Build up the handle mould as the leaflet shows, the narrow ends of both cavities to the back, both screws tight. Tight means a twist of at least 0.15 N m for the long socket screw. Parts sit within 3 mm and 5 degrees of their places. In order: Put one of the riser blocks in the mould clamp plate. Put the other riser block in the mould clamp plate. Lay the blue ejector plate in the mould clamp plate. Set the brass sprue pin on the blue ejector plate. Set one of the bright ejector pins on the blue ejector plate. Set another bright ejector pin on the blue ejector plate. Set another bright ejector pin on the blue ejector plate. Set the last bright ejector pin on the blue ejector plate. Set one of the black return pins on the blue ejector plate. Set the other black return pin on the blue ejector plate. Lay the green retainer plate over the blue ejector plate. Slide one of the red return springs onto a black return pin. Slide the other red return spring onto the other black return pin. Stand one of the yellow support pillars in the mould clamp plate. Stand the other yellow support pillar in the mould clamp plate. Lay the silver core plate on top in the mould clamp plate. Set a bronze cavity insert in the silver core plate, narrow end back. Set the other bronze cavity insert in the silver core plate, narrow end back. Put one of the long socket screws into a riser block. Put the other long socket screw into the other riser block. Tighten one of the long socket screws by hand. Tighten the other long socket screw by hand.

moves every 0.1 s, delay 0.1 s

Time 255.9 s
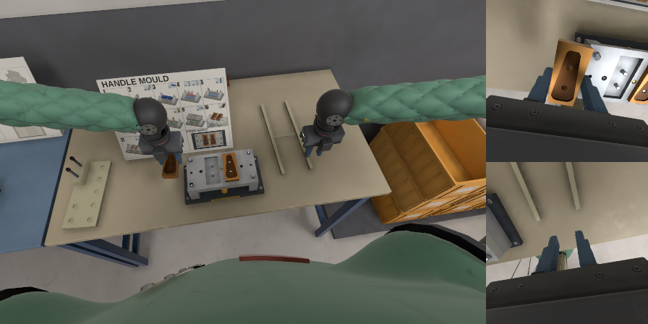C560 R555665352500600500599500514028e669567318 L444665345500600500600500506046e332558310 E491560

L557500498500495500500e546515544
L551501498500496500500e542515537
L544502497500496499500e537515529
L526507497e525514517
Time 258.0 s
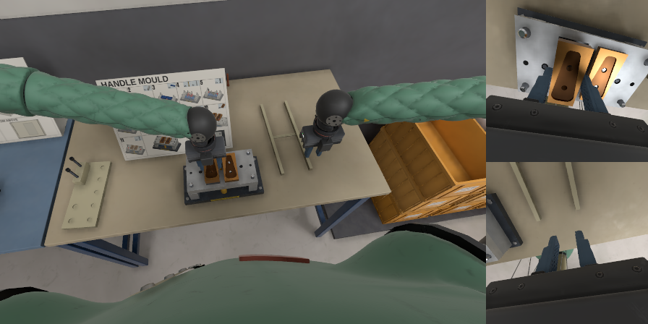C560 R554665352500600500599500514028e668567318 L472672344503600501599497514046e354571330 E491560

L499501499
hold
L500498500
L502498501
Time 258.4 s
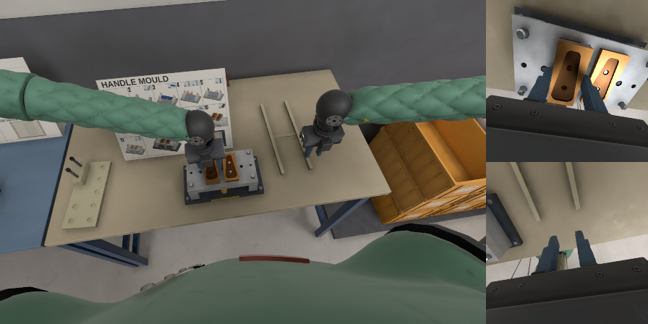C560 R555665352500600500599500514028e668567318 L472674345504600501599495515046e353572329 E491560

L501498500
L500498498
L500498496
L500498495
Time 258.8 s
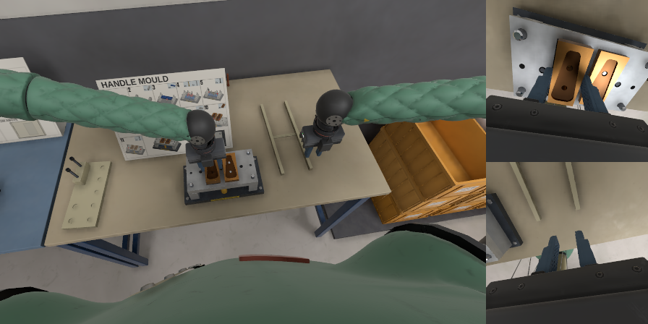C560 R555665352500600500599500514028e668567318 L472674345504600502599496515046e354572330 E491560

L498498495
L497498497499500500500
L496498497
L496498498499500501500
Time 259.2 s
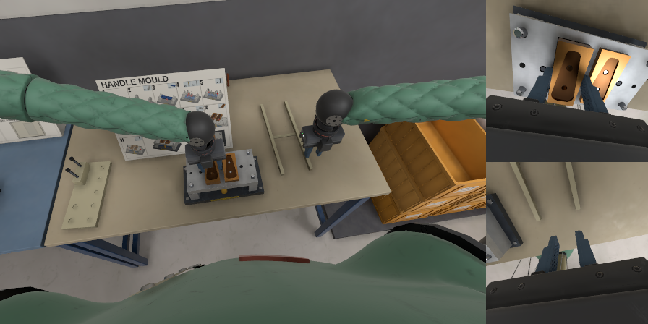C560 R555665352500600500599500514028e668567318 L472674344505600502599495515046e353573329 E491560

L497500499499500502500
L499501499499500503500
L500503499499500503500
L500503499500500502500e510500507
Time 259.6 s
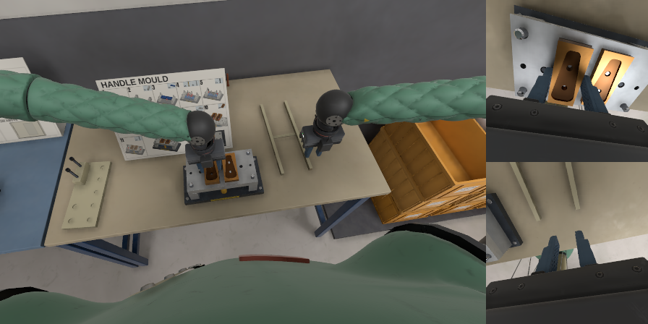C560 R554665352500600500599500514028e668567318 L471675344502600500599498515046e354573330 E491560

L500500499500500501500
hold
hold
L499497499
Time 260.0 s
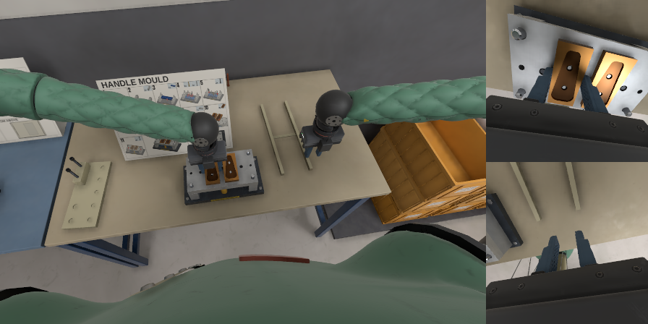C560 R554665352500600500599500514028e668567318 L472677344500600499599500515046e356573331 E491560

L499499499500500500510
hold
hold
hold
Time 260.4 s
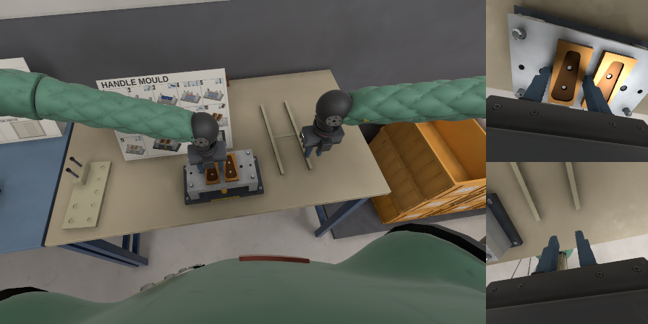C560 R554665352500600501599500514028e668567318 L472677345500600499599500515056e356573332 E491560

hold
hold
L498489499
L495479499
L484469498500502500500
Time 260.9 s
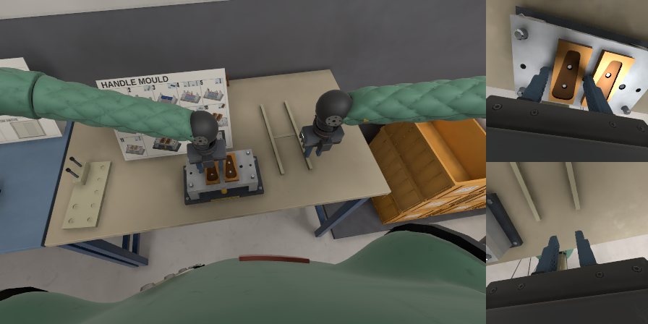C560 R554665352500600500599500514028e668567318 L471674345500600499599500515056e356572331 E491560

L472467497500503500500e475473485
L457474499501504500500e466473475
L448487499500505500470e462481467
L443495498500506500500e461484462
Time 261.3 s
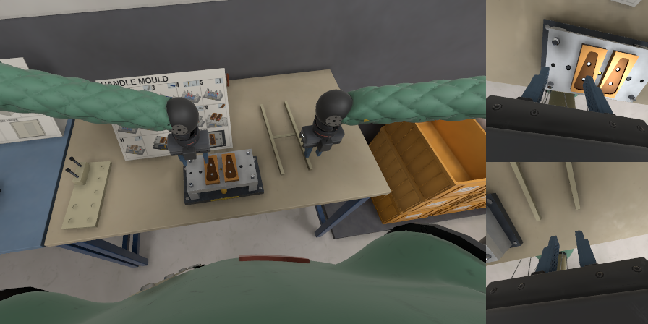C560 R554665352500600500599500514028e668567318 L458663344500600500599500510056e345562324 E491560

L442497499500505500500
L442497499500505500500
L443497498500505500500e468488457
L444497498500506501500
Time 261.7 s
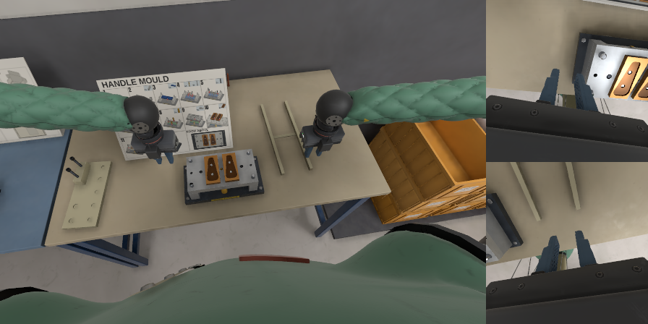C560 R555665352500600500599500514028e669567319 L435663345501600500600499502026e328557306 E491560

L444497499500506501500
L444498499500505500500e476492457
L443497499500505500500e479491458
L442497499500505501500e480493457
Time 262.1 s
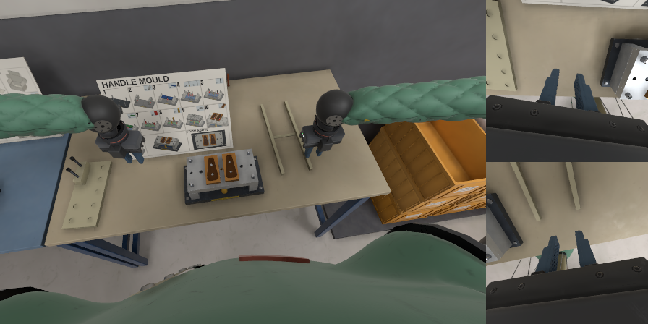C560 R555665352500600500599500514028e669567319 L411661345501600500600499494026e316551286 E491560

L444497498500505501500e484496460
L444498498500505500500e487494463
L445497499500505500500
L444497499501505501500
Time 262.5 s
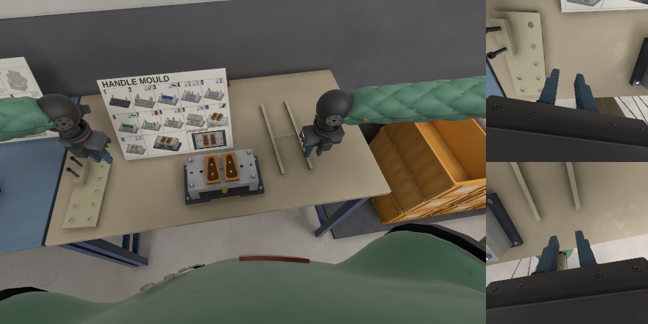C560 R555665353500600500599499514028e669568319 L388661345501600500599499487026e308549267 E491560

L444497499501506501500
L445497499500506500500
L447500499500505500500e496500478
L456510498500504501500e498500489
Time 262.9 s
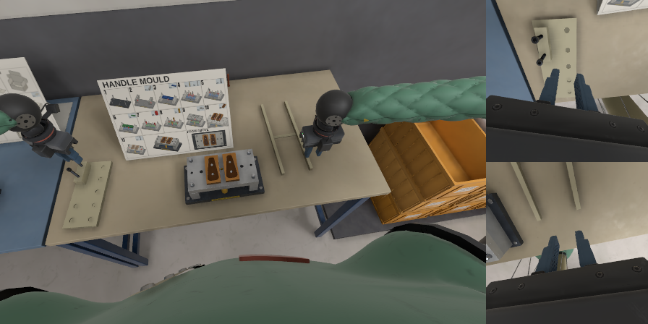C560 R555665353500600501599499514028e669568319 L364661345501600500598499478026e304549250 E491560

L470519499500503501500e500506499
L485520500e501510506
L495516499e502509510
L501507499e501504508
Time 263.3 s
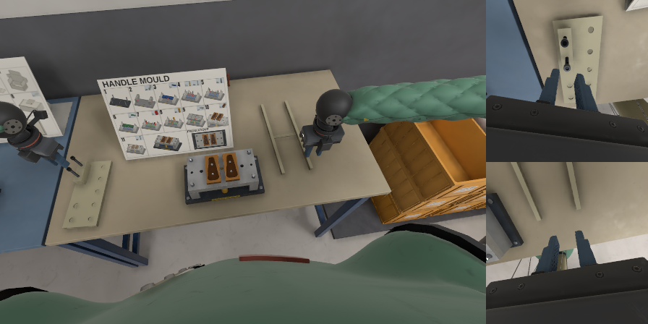C560 R555665353501600500599499514028e669567319 L353668345501600500597499475026e304551245 E491560

hold
hold
hold
hold
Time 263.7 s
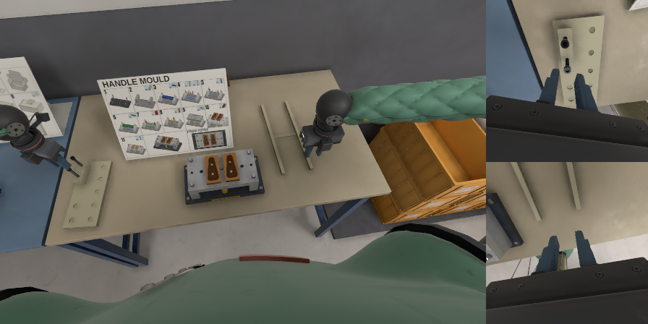C560 R555665353501600500599499514028e669567319 L353670345500600500597500475026e304552245 E491560

hold
L502499500
L503498500
hold
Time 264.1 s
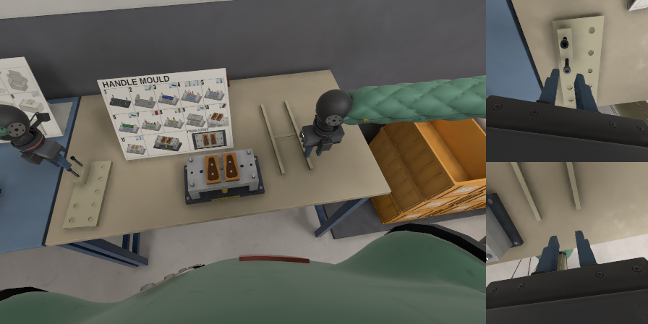C560 R555665353501600500599499514028e669568319 L353670345500600500597500475026e304552246 E491560

hold
hold
L501503499
L500508499
L500512499
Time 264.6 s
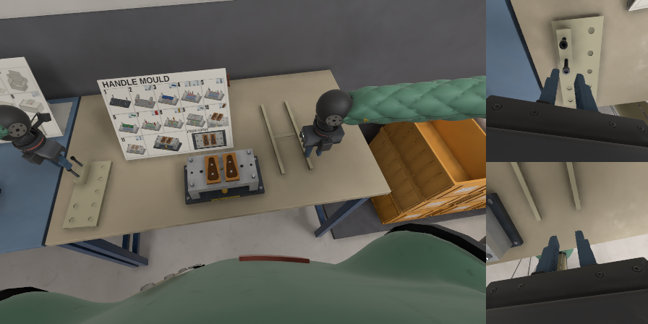C560 R555665353501600501599499514028e669567319 L353671345500600500597500475026e304552246 E491560

L500513499
L501510499
L501505499
L501501499
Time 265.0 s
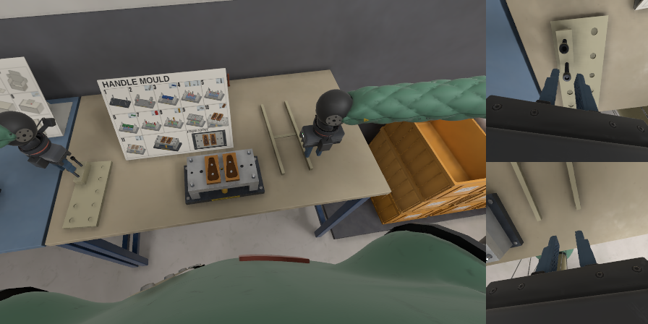C560 R555665353501600500599499514028e669567319 L353676345500600500597500475026e304554248 E491560

hold
hold
L501498499500500500474
hold
hold
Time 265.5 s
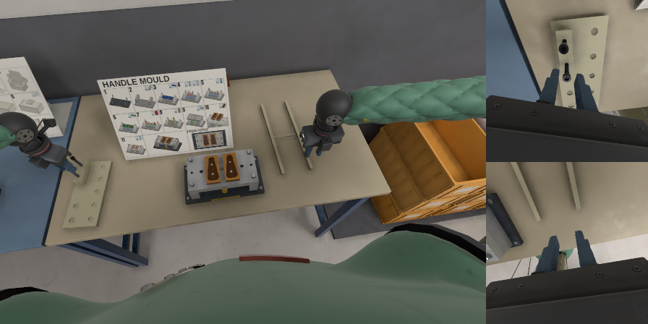C560 R555665353501600500599499514028e669567319 L353676345500600500597500475026e304554249 E491560

hold
hold
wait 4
L501488499
L501476499
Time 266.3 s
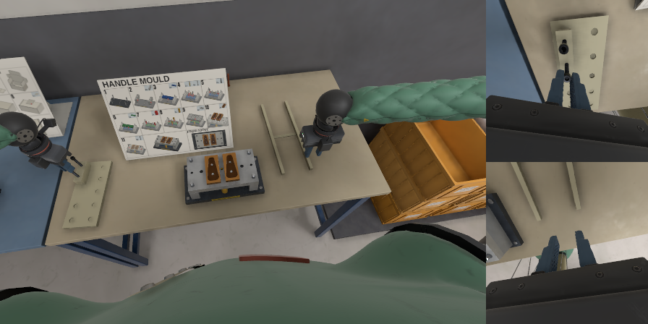C560 R555665353501600500599499514028e669567319 L353676345500600500597500475011e304554249 E491560

L501459499
L502448499e498489488
L506443499500499501500e498487490
L513445500500497501500
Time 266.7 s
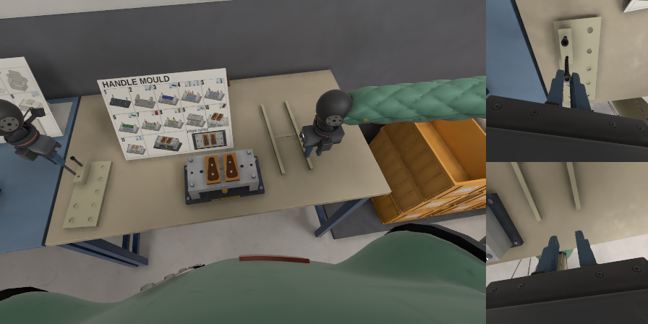C560 R555665353501600500599499514028e669568319 L353662345500600500597500475011e303551242 E491560

L528458500500494500500
L544473501500491500500
L555488502499489500500e504496537
L559495502499487500500e506497545
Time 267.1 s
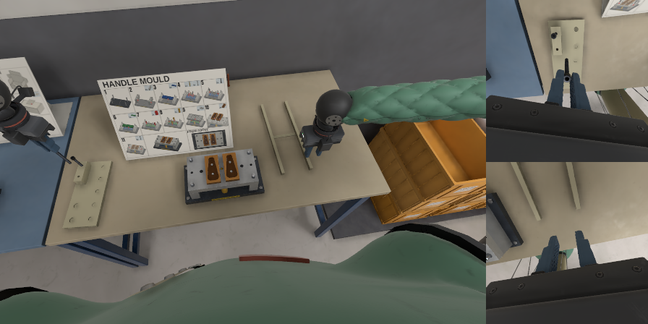C560 R555665353501600501599499514028e669568320 L363645346500600501599501483011e303548242 E491560

L559498502500487499500e509498546
L559498501501487499500e511499548
L559498500500487500500e512499552
L559498500500487500500e516501555
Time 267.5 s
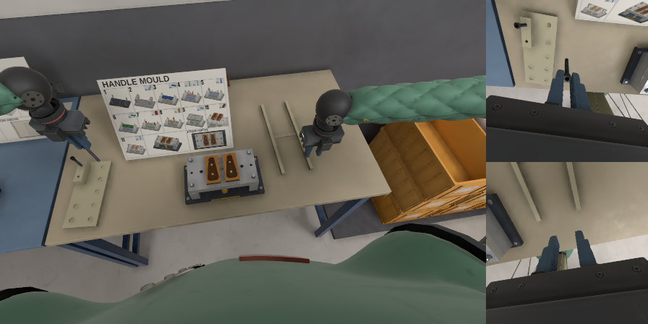C560 R555665353501600500599499514028e669567319 L387644346500600500600500502011e306547258 E491560

L558499501500487500500e518502555
L560499501500487499500e522502557
L559499501500487499500
L557498501500487500500
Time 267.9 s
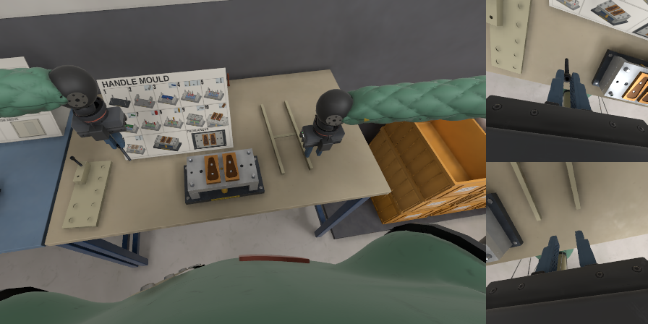C560 R555665353501600500599499514028e669567319 L412643347499600500598501521011e313547280 E491560

L558498500500487500500e530508555
L559499500500487499500e534508555
L557499501501487499500e538508553
L556499501500487500500e539510551
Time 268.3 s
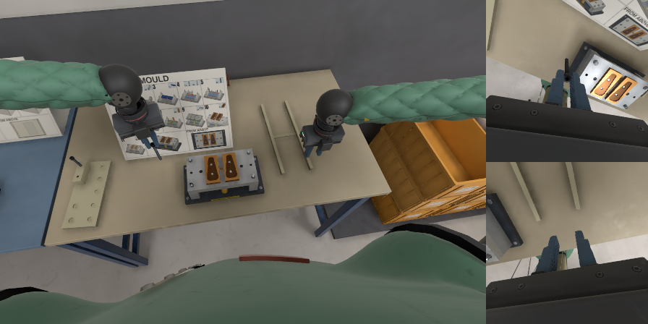C560 R555665352500600500599500514028e669567318 L436643347499600500592501539011e325549302 E491560

L558499500500487500500e542512550
L556499500500487499500e543512545
L557498500501487499500e547511544
L556499501501487500500e547513541
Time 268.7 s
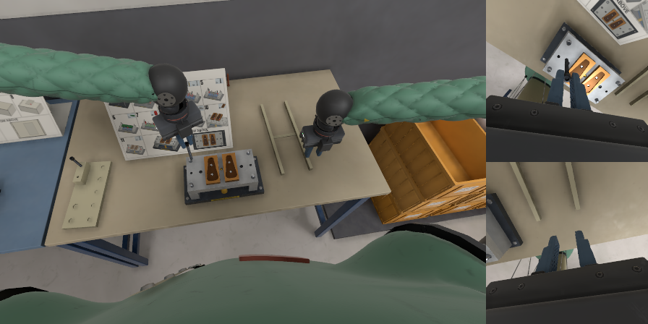C560 R555665352500600500599500514028e668567318 L460644348499600500583501556011e342554322 E491560

L556498501500487500500e550512539
L557499500500487499500e553513536
L556501500500488499500e550515531
L554504500501488500500e550518528
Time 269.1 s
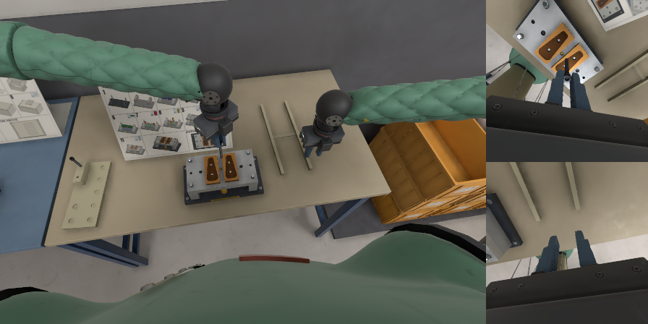C560 R555665352500600500599500514028e668567318 L481643349499600500572501569011e363558339 E491560

L544514500501490500500e545519522
L531525499500493499500
L515524500500496499500
L504517499
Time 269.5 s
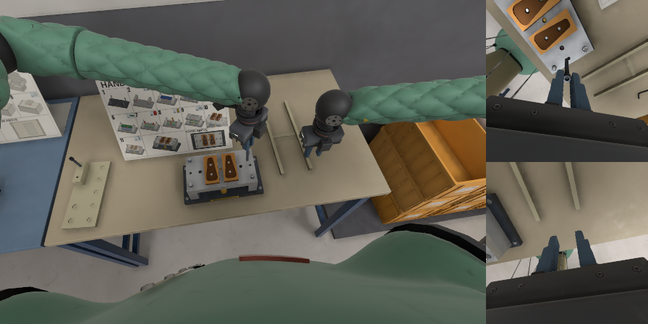C560 R554665352500600500599500514028e667567318 L503650349499600499559501580011e380565348 E491560

L499508499
hold
hold
hold
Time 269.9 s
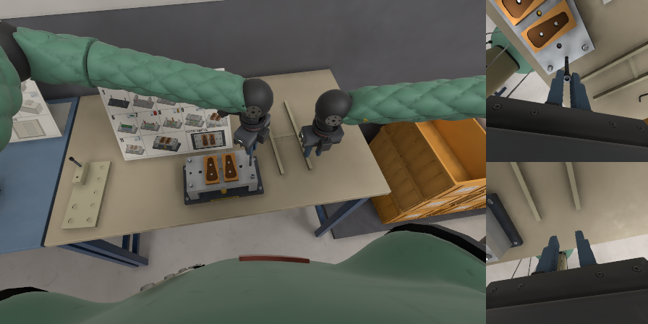C560 R554665352500600500599500514028e668567318 L504654349500600500558500581011e382569348 E491560

hold
hold
L497499498
hold
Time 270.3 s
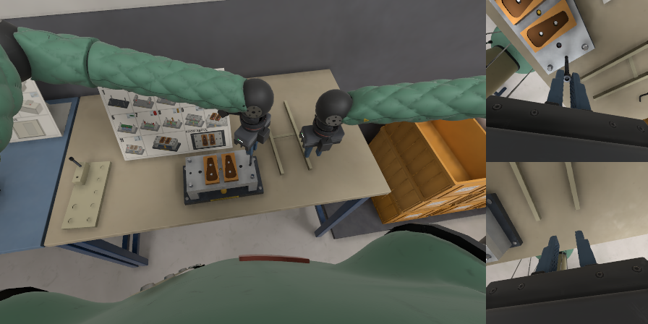C560 R554665352500600500599500514028e667567318 L504655349500600500558501581011e382569348 E491560

hold
hold
hold
L499502499
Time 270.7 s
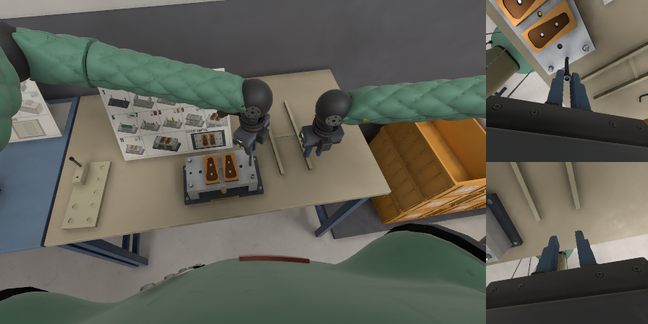C560 R554665352500600500599500514028e668567318 L504655349500600500558500581011e382569348 E491560

L499506500
L499508500
L499509499
L499511499
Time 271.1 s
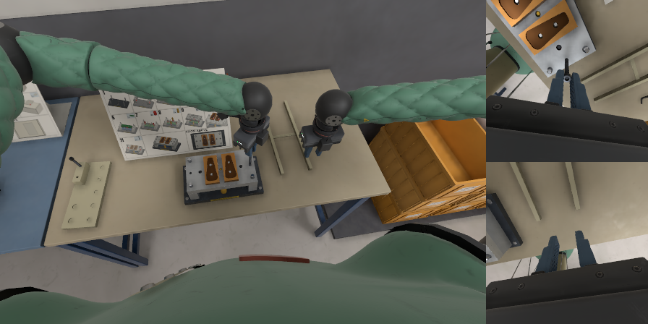C560 R554665352500600500599500514028e667567318 L504658349500600500558501581011e382571347 E491560

L499512499e503507500
L499510499e505504501
L499506499e505503501
Le503504500
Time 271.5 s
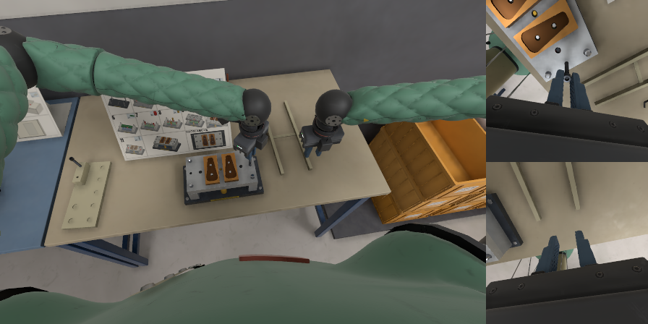C560 R554665352500600500599500514028e667567318 L504663350500600500558501581011e383573347 E491560

hold
L499499498
hold
hold
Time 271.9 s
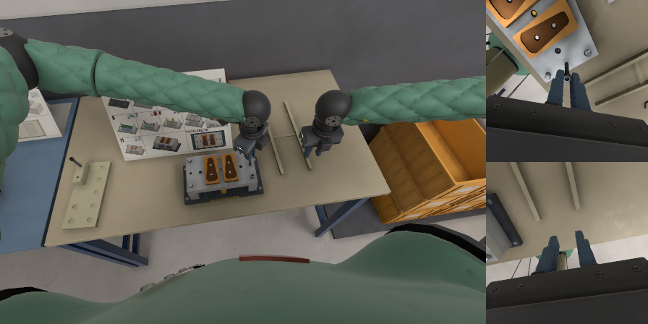C560 R554665352500600500599500514028e667568319 L504664349500600500558500581011e383574347 E491560

hold
L500503499
L500509499
L499517499
L499522499
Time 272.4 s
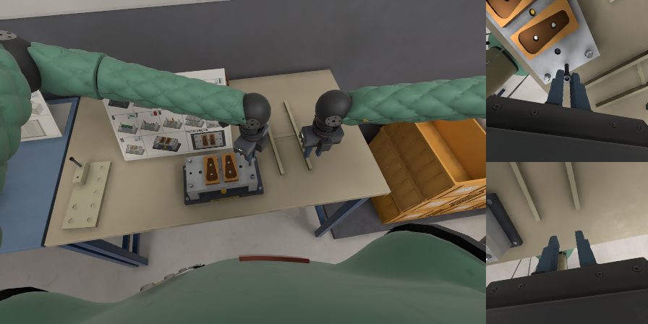C560 R554665352500600500599500514028e667568319 L504666349500600500558501581011e383575347 E491560

L499521499
L499516499e505509500
L499510499
L499506499
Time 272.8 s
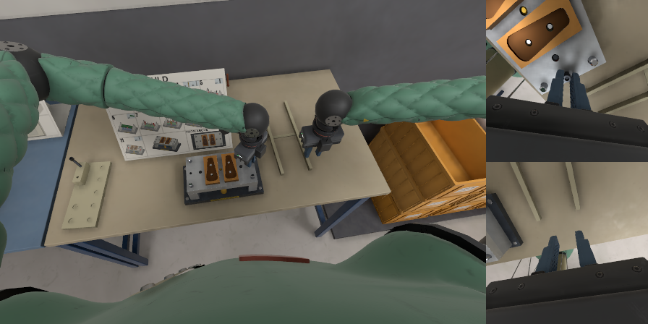C560 R554665352500600500599500514028e667567319 L504675349500600499558501581011e384580346 E491560

L499502499
hold
hold
L499501499500500500512
hold
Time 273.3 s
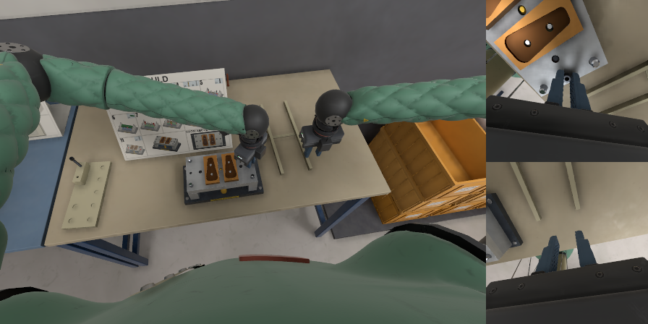C560 R554665352500600500599500514028e667567319 L504676350500600500558500581011e384581346 E491560

hold
hold
L500498499
hold
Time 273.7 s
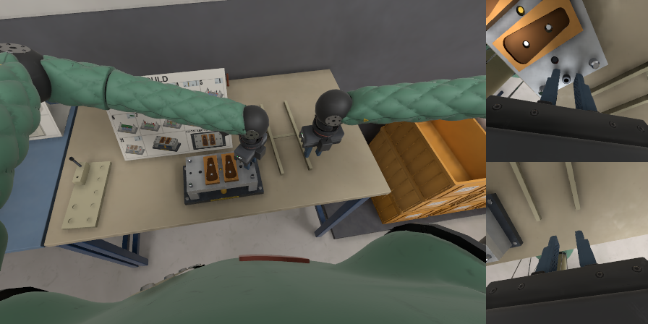C560 R554665352500600500599500514028e667567318 L504676349500600500558501581023e384581346 E491560

hold
hold
L497488499
L494477499
L481470499e482480497
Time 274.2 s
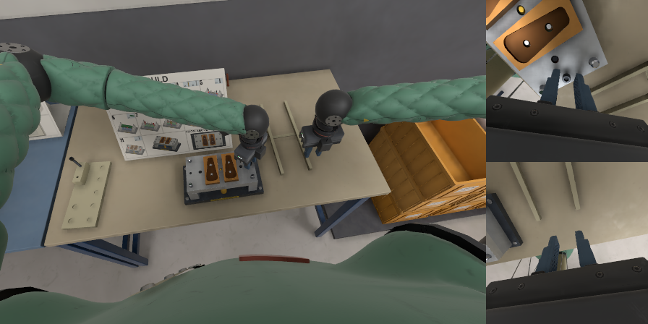C560 R554665352500600500599500514028e667567318 L504675350500600500558501581023e384580346 E491560

L466471499e468478490
L452481500e457481482
L443491501500500500503e451486475
L440498501e451490471
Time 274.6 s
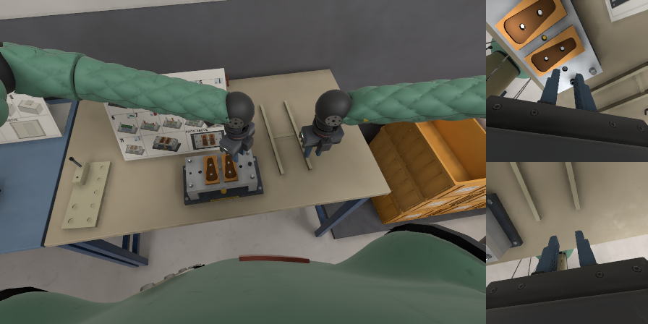C560 R554665352500600500599500514028e667567318 L494665350500600500558500581023e371572341 E491560

L440499501e453489469
L442499501e456488468
L442499501e456489465
L441499501e458489463
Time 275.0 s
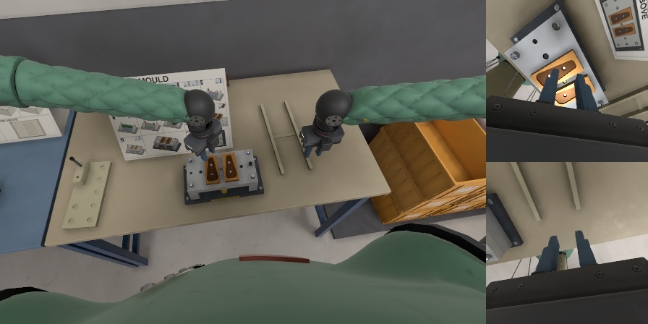C560 R554665352500600500599500514028e668567318 L467664351500600500559500581026e351567328 E491560

L441499501e463490463
L442498501e464491461
L442499500e468492461
L441499501e469490460
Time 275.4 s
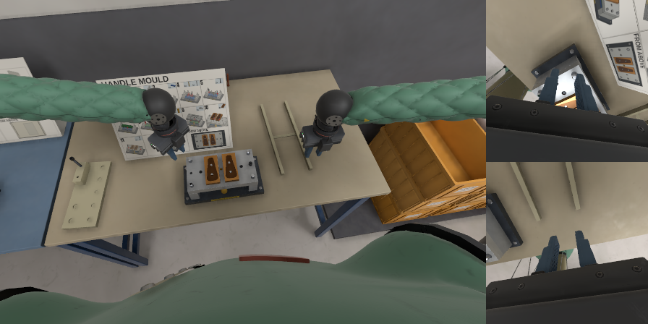C560 R555665352500600500599500514028e668567318 L443664352500600500559500581026e333562311 E491560

L442499501e472489461
L442499501e475491461
L440499501e476493459
L441499501e480494462
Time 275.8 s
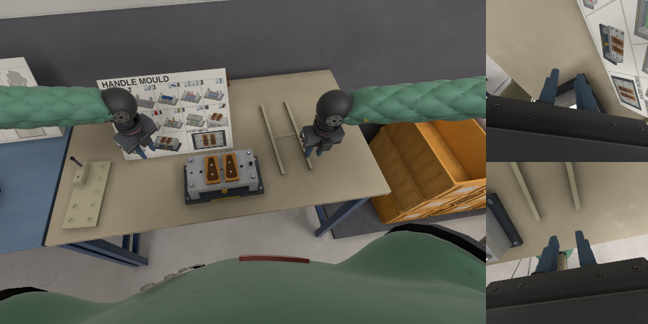C560 R555665352500600500599500514028e669567319 L422664353500600500559500581026e320557293 E491560

L442499501501500500500e484494465
L442499501e485494465
L441499501e486496465
L441499501e489497469
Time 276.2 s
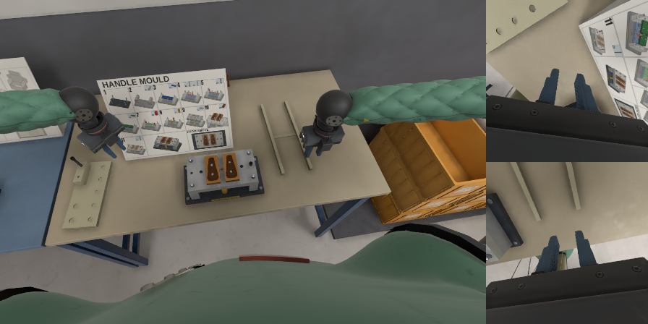C560 R555665353500600500599500514028e669567319 L394664354500600500559499581026e311554275 E491560

L441499501e491497472
L441498502e493496476
L443500501
L451503501
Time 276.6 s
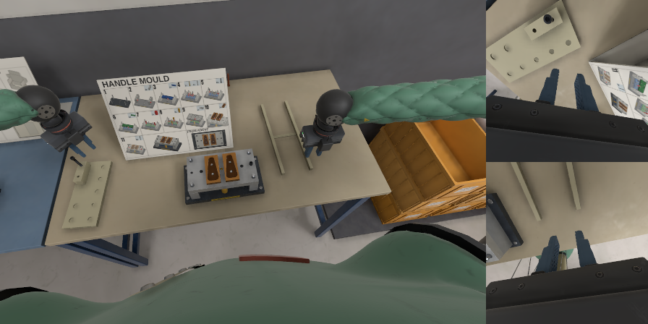C560 R555665353500600500599499514028e669567319 L369664356501600501559499581026e307552260 E491560

L460508500
L476511500
L489512499
L498507500
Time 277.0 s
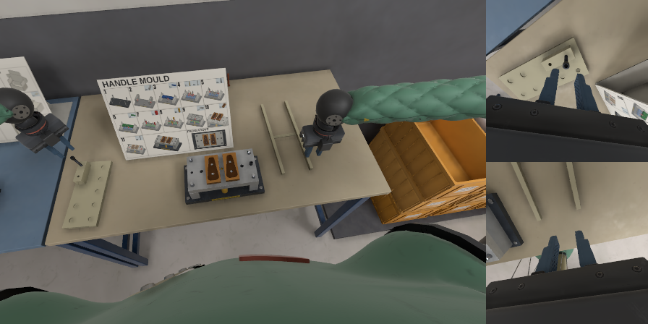C560 R555665353501600501599499514028e669567319 L352667356501600500559499581026e305553254 E491560

hold
hold
hold
hold
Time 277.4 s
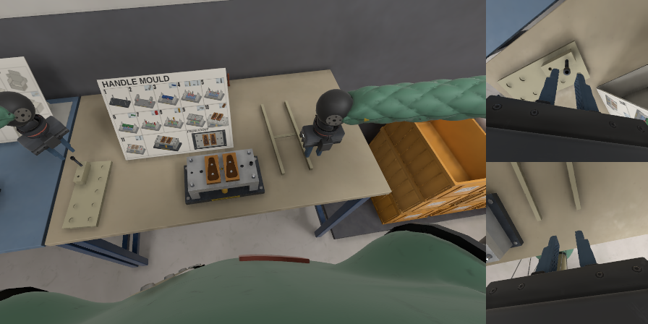C560 R555665353501600500599499514028e669567319 L352670356500600500559499581026e305554254 E491560

hold
L502498499
L503498499
hold
hold
